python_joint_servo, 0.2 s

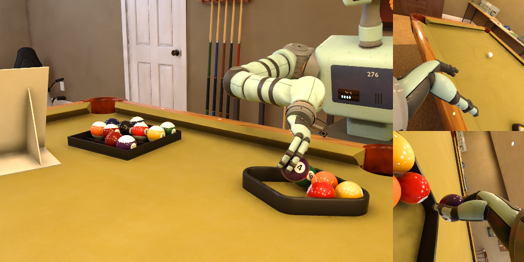R joints 96 30 -68 86 46 -79 63, 687 42 89, 53 -21 -82, 72 62 30, 25, tips 58 25 96, 17 73 105, 3 52 105. L joints -39 43 112 141 135 -104 139, 244 473 272, 80 -38 -47, -22 -91 35, 81, tips 13 10 103, 18 -89 104, 3 -89 105. Torso joints 110. Base. Camera 1389 412 379, -73 -63 -27, -66 75 0
right.servo_j([1.678, 0.530, -1.188, 1.510, 0.802, -1.371, 1.098])
right.gripper.move(0.025)
right.move_thumb(0.058, 0.025, 0.096)
right.move_index(0.017, 0.073, 0.105)
right.move_middle(0.003, 0.052, 0.105)
left.servo_j([-0.673, 0.750, 1.950, 2.462, 2.351, -1.810, 2.429])
left.gripper.move(0.081)
left.move_thumb(0.013, 0.010, 0.103)
left.move_index(0.018, -0.089, 0.104)
left.move_middle(0.003, -0.089, 0.105)
torso.move(0.110)
base.move(0.000, 0.000, 0.000)

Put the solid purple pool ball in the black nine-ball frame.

right.servo_j([1.656, 0.524, -1.195, 1.509, 0.773, -1.361, 1.108])
right.gripper.move(0.009)
right.move_thumb(0.054, 0.032, 0.096)
right.move_index(0.018, 0.068, 0.105)
right.move_middle(0.003, 0.051, 0.105)
